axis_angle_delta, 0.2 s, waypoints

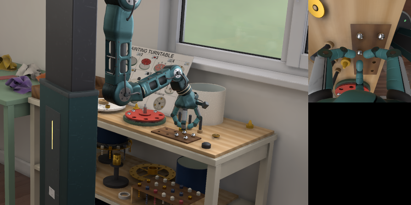R 404 4 825, 0 0 -100, -96 27 0, 22, tips 0 -20 137, 16 10 136, -16 9 136. Base. Camera -869 -1530 1449, 57 78 -25, 82 -57 6

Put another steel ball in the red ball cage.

position: 0.0 0.0 -0.5; rotation: -0.53 -0.18 -0.83 0.4; gripper: 2.2; thumb: 0.0 0.1 0.0; index: 0.0 0.0 0.1; middle: 0.0 0.0 0.1
base: 0.0 0.0 0.0
